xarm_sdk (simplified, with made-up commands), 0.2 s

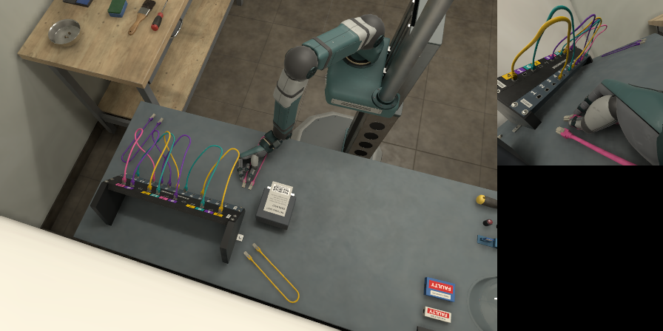R 354 527 851, -10 93 -35, 99 11 0, 1, tips 16 34 125, 16 56 127, 6 44 67. Base. Camera 144 935 2090, 16 -35 -93, -95 -30 -5
arm.set_servo_cartesian([353.9, 526.9, 850.5, -179.3, -69.4, 95.5])
arm.set_gripper_position(9)
arm.move_thumb(15.9, 34.4, 125.1)
arm.move_index(15.8, 56.3, 126.5)
arm.move_middle(6.4, 44.4, 66.6)
base.move(0.0, 0.0, 0.0)

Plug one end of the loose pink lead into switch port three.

arm.set_servo_cartesian([361.1, 527.2, 861.3, -179.3, -69.4, 95.0])
arm.set_gripper_position(0)
arm.move_thumb(16.9, 51.4, 119.1)
arm.move_index(18.8, 39.3, 119.5)
arm.move_middle(6.4, 44.4, 63.6)
base.move(0.1, 0.0, 0.0)
